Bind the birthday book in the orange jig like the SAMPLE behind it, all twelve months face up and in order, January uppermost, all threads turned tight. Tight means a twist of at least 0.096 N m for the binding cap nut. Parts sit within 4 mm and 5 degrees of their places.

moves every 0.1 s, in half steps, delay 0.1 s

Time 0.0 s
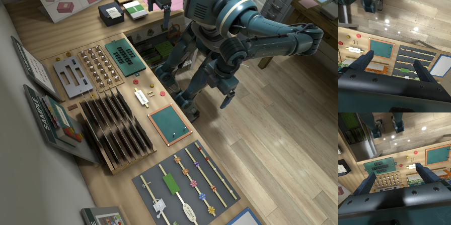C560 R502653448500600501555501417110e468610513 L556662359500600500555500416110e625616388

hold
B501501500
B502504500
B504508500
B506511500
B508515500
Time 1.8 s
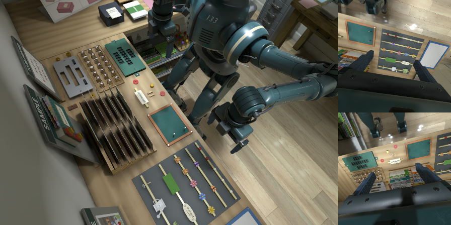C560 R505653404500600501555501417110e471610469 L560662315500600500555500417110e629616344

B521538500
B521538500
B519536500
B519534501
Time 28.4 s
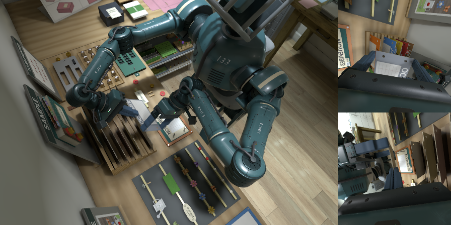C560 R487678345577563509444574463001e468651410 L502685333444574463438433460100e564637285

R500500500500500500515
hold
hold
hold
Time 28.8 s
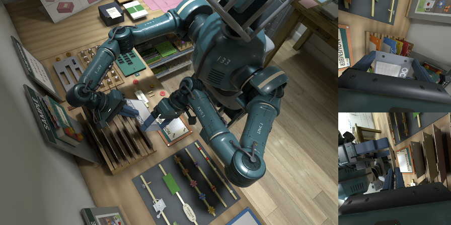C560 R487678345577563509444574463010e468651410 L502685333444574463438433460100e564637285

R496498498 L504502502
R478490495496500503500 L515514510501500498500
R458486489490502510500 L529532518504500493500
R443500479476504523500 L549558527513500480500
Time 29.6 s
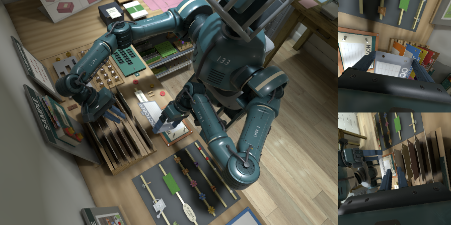C560 R472680338561579488428548450016e466647413 L516701341464590476424457451100e564645285

R435524465457508538500 L571574536529498454500e515550492
R450530475468506530500 L559560530523500465500e514540496
R469530486482504517500 L539540521517500477500
R486518492491502509500 L518518509508500489500
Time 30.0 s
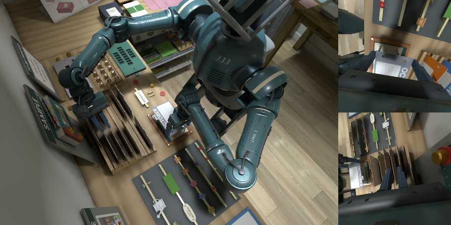C560 R459686331537584461417511445016e462649422 L531717349495600496417493445100e567655283

R496506498496500503500
R500500500
hold
hold
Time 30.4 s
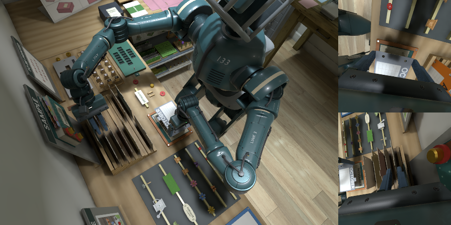C560 R457688330534584457417505445016e462651424 L534720350500600500416500445100e568656283

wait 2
R500516500 L500510500
R498532499499500502500 L501520498
R502538501498500504500 L501528498
R505536503497500505500 L500534500500498500500
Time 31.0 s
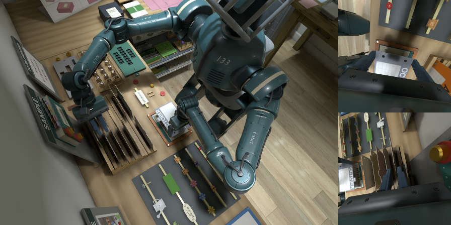C560 R457692330533584457417505445016e462653424 L534722350500600500416500445100e568658283

R504528505497500505500 L500540500
R503520504495500504484 L500538500500500500510
R500510500 L500524500
hold
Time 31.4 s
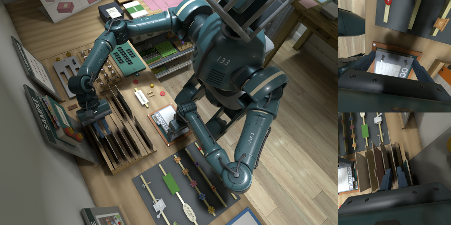C560 R458698331530584455417500444012e461656427 L534730350500600500417500445104e568662284

hold
hold
R500500500
R500498500 L500498500
R500492500 L500486500
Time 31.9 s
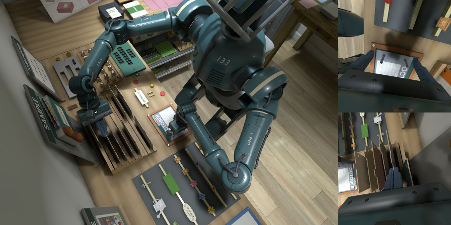C560 R458698331530584455417500445000e461656427 L534731350500600500417500445110e568663284

R500478500 L500468500
R500448500 L496444498499500502500
R502420501499500502500 L493422496497500505500
R504398500498500504500 L483412493491500513500e489444499
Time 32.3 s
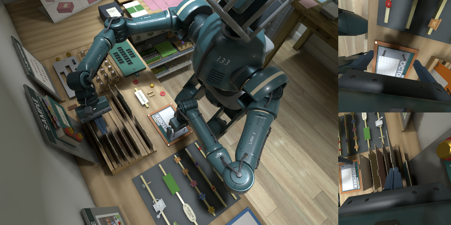C560 R458690331530584454417500445000e461654427 L533722349499600499417499445110e568659283

R507394504500500500500 L471412487483500523500e486438501
R523418517510500485500 L459412483478500532500e486438504
R541456533522500468500e504476493 L456414481478500536500e488442509
R551492541526500460500 L450414480476502537500e488440509
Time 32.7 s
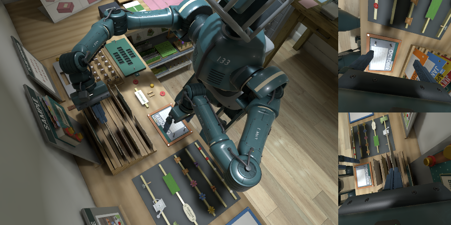C560 R461671333535584458417508445000e461644426 L526702346480597487419476446110e566647284

R552514542526500455500 L444414481476500537500
R552528542529500454500 L444414481476500537500
R551526541529500454500 L446418478477500535500
R552524542528500456500 L450448471482500529500
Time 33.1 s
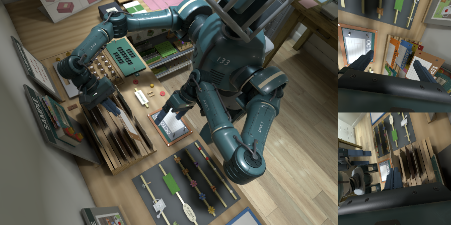C560 R473674343561575475425545451000e461647426 L515683342455584470430446454110e563634287

R547520539527500458500 L453484465486500522500
R537516529521500466500 L462508470
R524512520515500476500 L474516481498500504500
R512506511 L487512491
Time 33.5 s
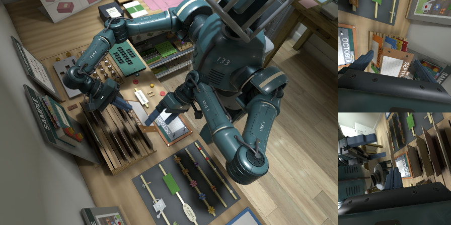C560 R482678350580558487442572462000e461655427 L506680335444575463438433459110e564633286

R505502503502500496500
hold
R500500500
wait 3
L490510497500502500500
